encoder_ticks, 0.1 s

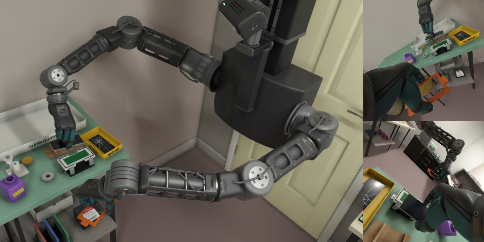R joints -54 122 43 79 148 -59 -87, 600 -372 92, 22 -2 -98, 17 98 1, 27, tips 15 17 124, 15 75 125, 6 44 66, -10 41 57. L joints 81 -2 -60 42 81 -72 -35, 669 -85 77, 0 0 -100, -31 95 0, 54, tips 15 -11 124, 23 -80 125, 6 -80 125, -10 -43 56. Torso joints 514. Base. Camera 1001 468 907, -61 -50 -62, -69 72 9
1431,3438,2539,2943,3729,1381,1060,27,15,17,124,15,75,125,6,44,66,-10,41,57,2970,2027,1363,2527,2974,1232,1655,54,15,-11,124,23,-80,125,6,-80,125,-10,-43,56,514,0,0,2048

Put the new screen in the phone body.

1402,3477,2554,2946,3743,1363,1047,12,16,36,121,18,58,122,6,44,63,-10,42,56,2969,2027,1363,2528,2974,1232,1656,39,17,-39,119,22,-66,123,6,-67,122,-10,-43,56,514,0,0,2048
